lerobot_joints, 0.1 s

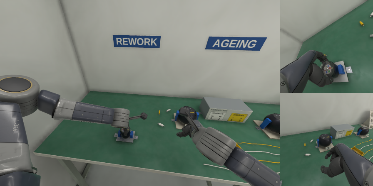R joints 44 63 -76 127 27 -101 110, 473 -125 943, 34 41 -85, 77 -64 0, 15, tips 15 26 124, 15 68 125, 6 43 74, -10 40 66, -21 39 60. L joints 34 105 -115 105 59 -67 105, 515 163 852, 0 0 -100, -93 -37 0, 51, tips 14 -13 125, 23 -80 125, 6 -79 125, -10 -41 57, -21 -41 52. Torso joints 494. Base. Camera 121 14 1374, 82 13 -56, 16 -99 0
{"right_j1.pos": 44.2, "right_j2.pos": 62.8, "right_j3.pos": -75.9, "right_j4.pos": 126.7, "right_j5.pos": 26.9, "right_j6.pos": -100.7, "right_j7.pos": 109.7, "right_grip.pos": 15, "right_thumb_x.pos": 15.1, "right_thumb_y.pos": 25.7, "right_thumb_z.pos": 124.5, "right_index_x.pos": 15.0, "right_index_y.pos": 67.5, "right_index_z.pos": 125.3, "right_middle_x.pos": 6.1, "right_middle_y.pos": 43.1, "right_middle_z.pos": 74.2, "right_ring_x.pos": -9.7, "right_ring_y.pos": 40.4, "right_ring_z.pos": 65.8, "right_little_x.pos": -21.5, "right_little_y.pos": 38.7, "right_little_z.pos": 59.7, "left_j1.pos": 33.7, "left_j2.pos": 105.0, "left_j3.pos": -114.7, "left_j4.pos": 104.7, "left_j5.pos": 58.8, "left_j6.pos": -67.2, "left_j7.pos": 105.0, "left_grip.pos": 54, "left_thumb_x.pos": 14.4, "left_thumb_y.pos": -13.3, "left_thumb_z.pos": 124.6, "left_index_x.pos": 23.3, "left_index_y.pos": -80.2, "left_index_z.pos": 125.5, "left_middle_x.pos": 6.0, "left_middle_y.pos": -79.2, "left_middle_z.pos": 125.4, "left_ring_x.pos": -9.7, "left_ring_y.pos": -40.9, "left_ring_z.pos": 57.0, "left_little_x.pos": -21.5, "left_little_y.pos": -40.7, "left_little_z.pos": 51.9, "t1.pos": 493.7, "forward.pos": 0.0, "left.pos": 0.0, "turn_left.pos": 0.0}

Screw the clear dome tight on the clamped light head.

{"right_j1.pos": 44.1, "right_j2.pos": 62.9, "right_j3.pos": -75.6, "right_j4.pos": 126.7, "right_j5.pos": 27.1, "right_j6.pos": -101.0, "right_j7.pos": 109.8, "right_grip.pos": 15, "right_thumb_x.pos": 15.7, "right_thumb_y.pos": 25.2, "right_thumb_z.pos": 124.2, "right_index_x.pos": 15.7, "right_index_y.pos": 67.7, "right_index_z.pos": 125.2, "right_middle_x.pos": 6.0, "right_middle_y.pos": 43.3, "right_middle_z.pos": 74.6, "right_ring_x.pos": -9.8, "right_ring_y.pos": 40.4, "right_ring_z.pos": 65.8, "right_little_x.pos": -21.3, "right_little_y.pos": 38.7, "right_little_z.pos": 59.8, "left_j1.pos": 44.4, "left_j2.pos": 101.6, "left_j3.pos": -111.2, "left_j4.pos": 106.9, "left_j5.pos": 55.7, "left_j6.pos": -51.8, "left_j7.pos": 78.7, "left_grip.pos": 38, "left_thumb_x.pos": 17.8, "left_thumb_y.pos": -49.3, "left_thumb_z.pos": 115.4, "left_index_x.pos": 21.7, "left_index_y.pos": -61.6, "left_index_z.pos": 122.5, "left_middle_x.pos": 5.9, "left_middle_y.pos": -61.6, "left_middle_z.pos": 121.1, "left_ring_x.pos": -10.5, "left_ring_y.pos": -41.5, "left_ring_z.pos": 56.4, "left_little_x.pos": -21.1, "left_little_y.pos": -40.5, "left_little_z.pos": 52.1, "t1.pos": 492.7, "forward.pos": -0.1, "left.pos": 0.0, "turn_left.pos": 0.0}
